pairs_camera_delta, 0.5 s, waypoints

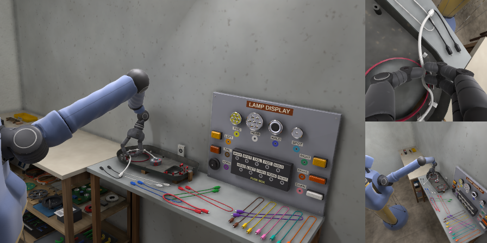R -334 211 2018, -34 94 -8, -93 -35 -14, 0, tips 0 -17 160, 15 4 161, -15 6 161. Base. Camera 832, 4 -96 -28

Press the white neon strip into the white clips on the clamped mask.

position x=+1 y=+2 z=-4 rotation rx=+1.3 ry=-1.8 rz=-0.4 grip=+1 thumb thumb_x=+0 thumb_y=+5 thumb_z=-3 index index_x=+0 index_y=-3 index_z=-1 middle middle_x=+0 middle_y=-2 middle_z=-1 | base forward=+0 left=+0 turn_left=+0.0
